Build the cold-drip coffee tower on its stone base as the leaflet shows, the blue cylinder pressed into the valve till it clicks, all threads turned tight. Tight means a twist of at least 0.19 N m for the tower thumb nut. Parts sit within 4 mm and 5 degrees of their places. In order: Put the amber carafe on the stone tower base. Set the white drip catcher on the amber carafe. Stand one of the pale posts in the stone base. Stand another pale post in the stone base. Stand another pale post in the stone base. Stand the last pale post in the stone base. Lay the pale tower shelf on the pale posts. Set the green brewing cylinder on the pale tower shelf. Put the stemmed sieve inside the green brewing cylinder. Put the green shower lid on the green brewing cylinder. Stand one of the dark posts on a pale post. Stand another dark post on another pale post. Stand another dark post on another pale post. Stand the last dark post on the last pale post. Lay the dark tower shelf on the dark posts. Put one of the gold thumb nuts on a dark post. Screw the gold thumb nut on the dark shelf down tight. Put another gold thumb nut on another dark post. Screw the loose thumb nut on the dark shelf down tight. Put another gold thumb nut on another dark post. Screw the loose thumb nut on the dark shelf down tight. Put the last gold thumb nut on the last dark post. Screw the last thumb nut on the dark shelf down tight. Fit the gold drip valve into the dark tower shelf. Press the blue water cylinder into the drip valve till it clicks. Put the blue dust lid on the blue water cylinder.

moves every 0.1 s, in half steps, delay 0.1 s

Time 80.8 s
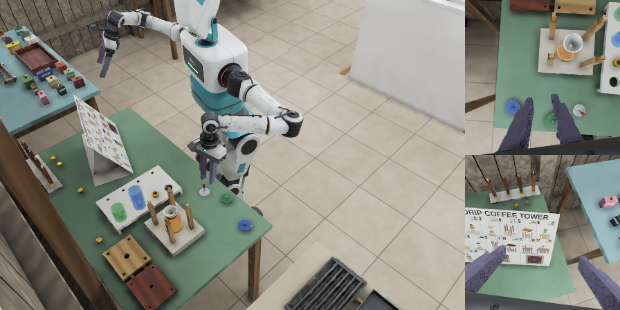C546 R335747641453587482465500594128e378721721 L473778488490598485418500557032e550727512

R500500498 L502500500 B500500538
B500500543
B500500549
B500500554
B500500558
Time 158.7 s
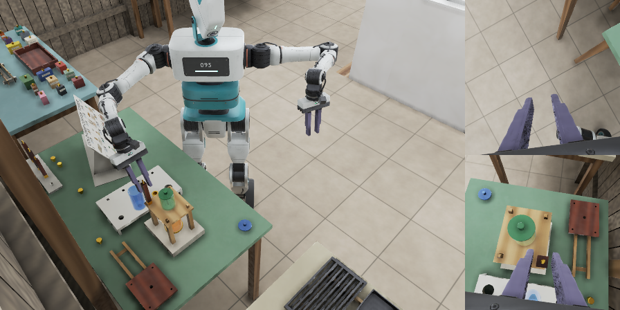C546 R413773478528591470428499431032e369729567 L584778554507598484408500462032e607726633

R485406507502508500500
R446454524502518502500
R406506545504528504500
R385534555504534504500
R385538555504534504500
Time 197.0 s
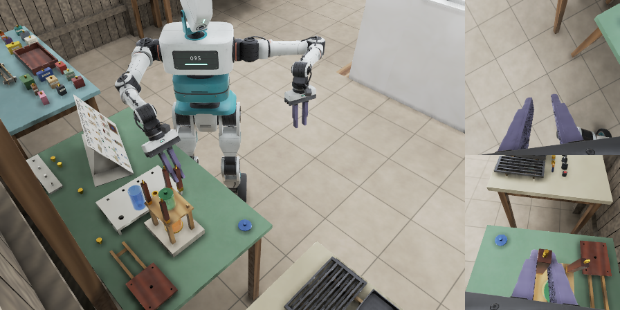C546 R450761473539582457426501433017e390721568 L572778567507598484408500462032e594726647

R513584491
R500558496498500500500
R498528500
R498510500
R498500500
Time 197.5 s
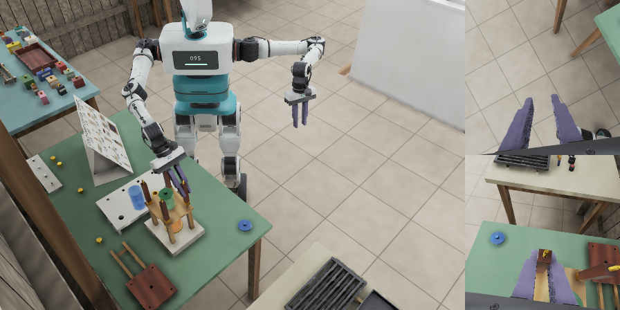C546 R453778471540581457427500432017e394731568 L572778567507598484408500462032e594726647

hold
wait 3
R498500502
hold
hold
hold
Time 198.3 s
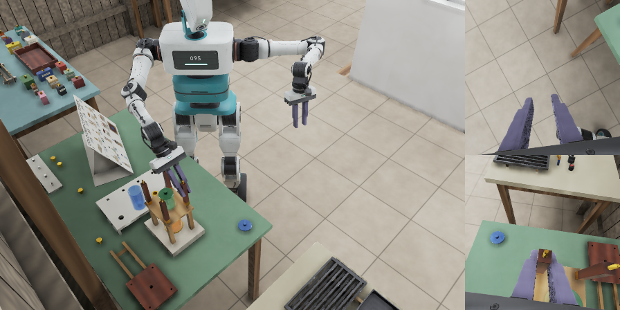C546 R453778472540581457427500432017e394731569 L572778567507598484408500462032e594726647

R502502500500498498500
R504504500
R502512500498498500500
R500516500
R500510500500500500500
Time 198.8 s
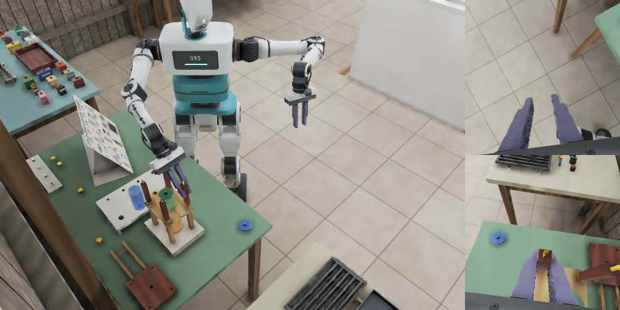C546 R453780472541580457428499431017e393733569 L572778567507598484408500462032e594726647

R500502500
hold
hold
R500508500 L500472500500500500527
R500518500 L500442500500500500540
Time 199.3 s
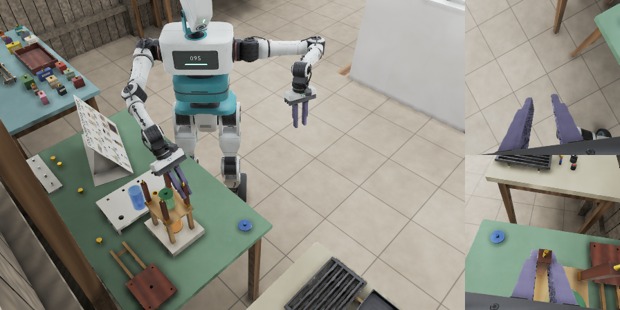C546 R453781472541580457428500431017e394733569 L572776567507598484408500462032e594726646

R500514500 L500414500500500500540
R500506500500500500515 L500402500500500500540
R500502500 L500416500500500500540
L500442500502500500540
L500472500502500500522
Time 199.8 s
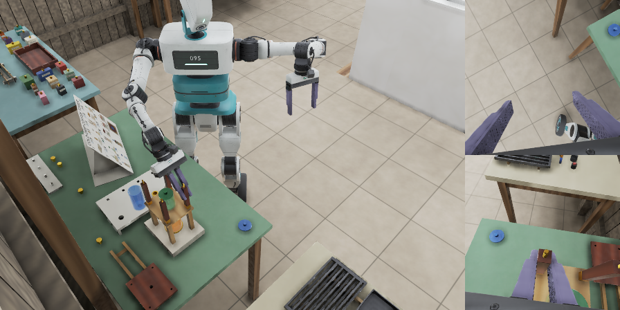C546 R453783472541580457428500431019e394734569 L572755567507598483408500462116e595724640

L500492500
hold
R500496500
R500474500
R500448500
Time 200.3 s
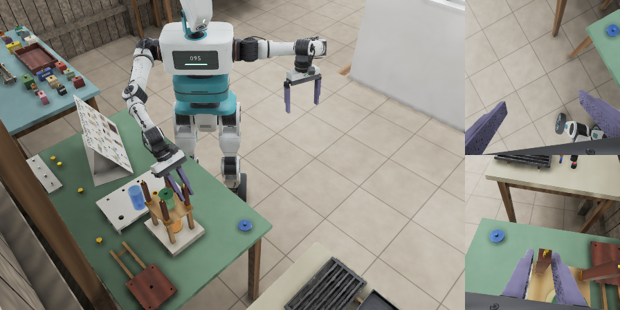C546 R453782472541581457428500431032e394734569 L572753567507598484408500462127e595723638

R500426500
R500414500e504446496
R500408500
R496412504502502500500
R484440529506508500500
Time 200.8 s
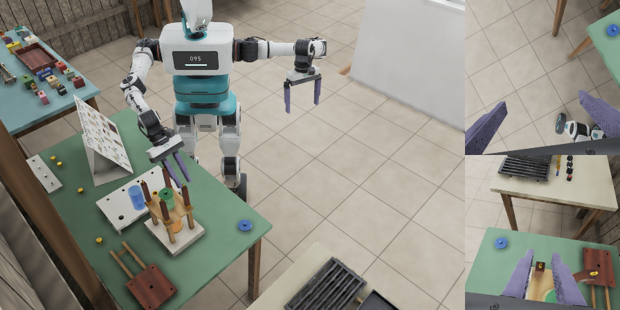C546 R453760472541580457428500431032e395723568 L572753567507598484408500462127e595723638

R468472554510514501500
R450498572514520503500
R441514590518526503500
R438522602520528506500e404508527
R436524605520528506500
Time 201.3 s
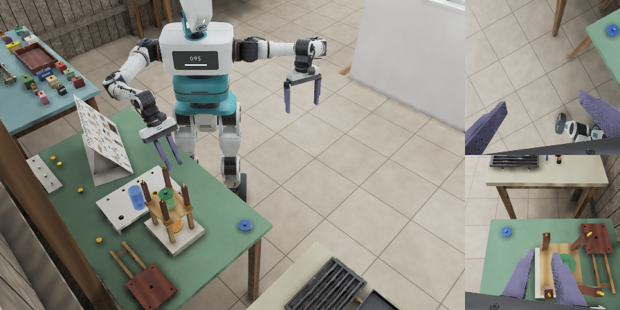C546 R442756490531586459416505445032e377722571 L572753567506598484408500462127e595723638

R436524603518528505500
R436526603518530505500
R436524603518530505500
R436522605515530507500
R436522605515530507500
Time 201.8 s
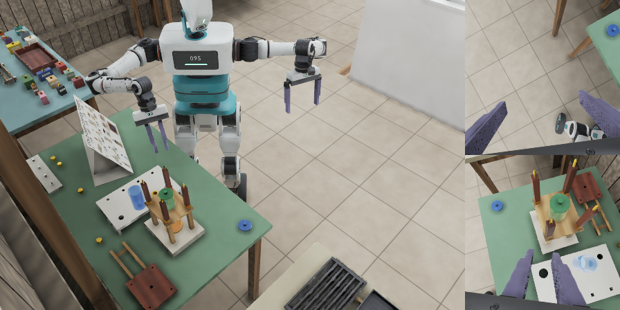C546 R424762518517592465404506472032e355724580 L572753567506598484408500462127e595723638

R436522603515532507500e449496542
R436524601513532507500
R438526598511530509500
R454530577511522507500
R475536542508512505500
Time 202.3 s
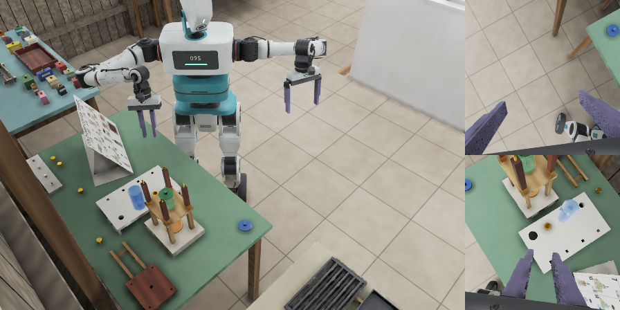C546 R406768546501596472400501501032e339725593 L572753567507598484408500462127e595723638

R491532517504506502500
R498516506
hold
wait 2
B500500499
B500500496
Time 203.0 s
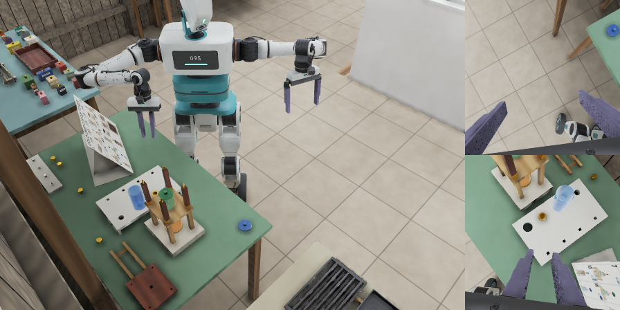C546 R405773548499596474400500504032e339726594 L572753567507598484408500462127e595723638

B500500491
B500500486
B500500481
B500500476
R498502500 L498500500 B500500471
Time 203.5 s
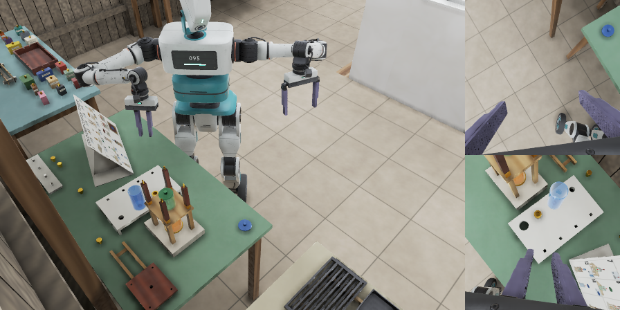C546 R400773551498596474400500509032e335726602 L567753562506598483406500467127e593723630

B500500466
B500500462
L500500498 B500500458
B500500453
B500500449
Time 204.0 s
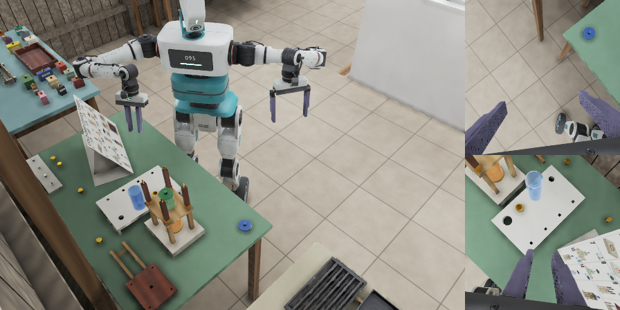C546 R387773559494596474402500521032e329726616 L554753549504598483402500479127e589723614

B500500446
R500500502 B500500442
L498500500 B500500438
B500500435
B500500432
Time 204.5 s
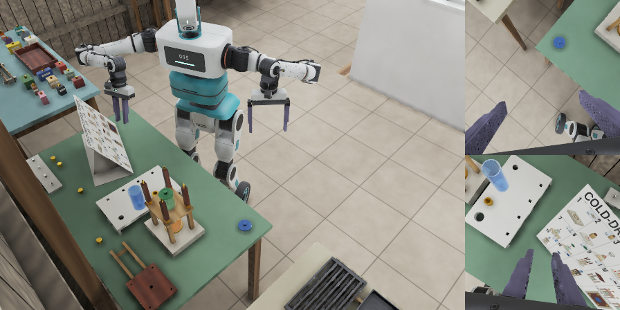C546 R368773576489596476409500542032e324726645 L529753530500598483400500500127e577723587

B500500429
B500500426
B500500423
B500500421
B500500420
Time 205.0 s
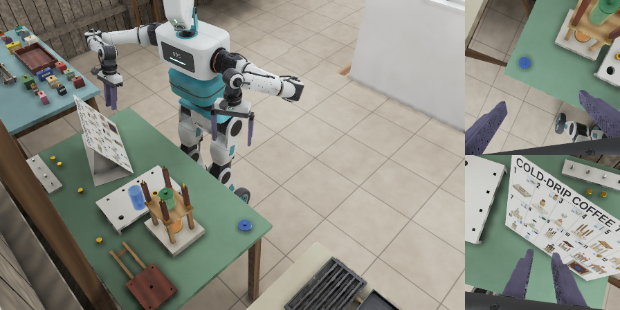C546 R348773607482596480426500567032e328726690 L487753514495599484405500530127e547723551

B500500419
R500498502 B500500417
B500500416
B500500415
B500500414
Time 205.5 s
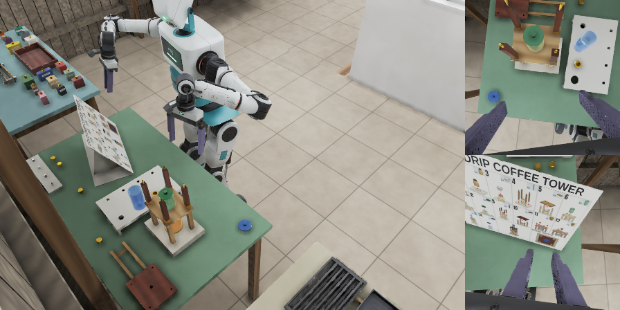C546 R338773644477596487451500587032e345726729 L442753512490599486419500558127e510723528

B500500414
B500500414
B500500415
B500500415
B500500416
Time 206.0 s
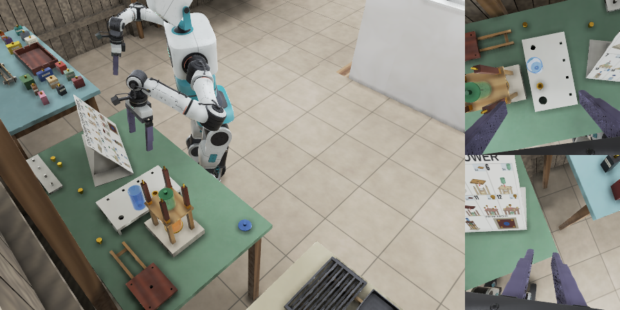C546 R340773679474596494479500598032e368726756 L400753523486599490440500580127e474723518

B500500418
B500500419
B500500421
B500500423
B500500425
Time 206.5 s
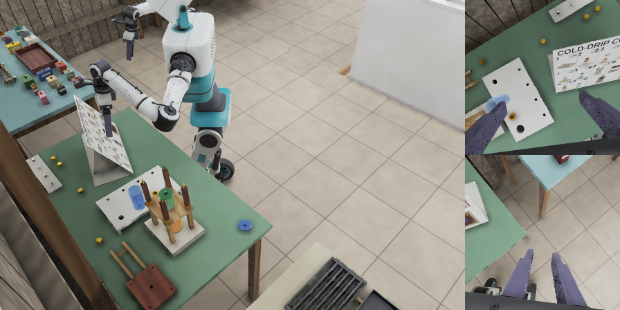C546 R353773715474596502510500600032e404726778 L362753547484599494467500595127e431723520

B500500427
B500500430
R498500500 B500500433
B500500437
B500500440
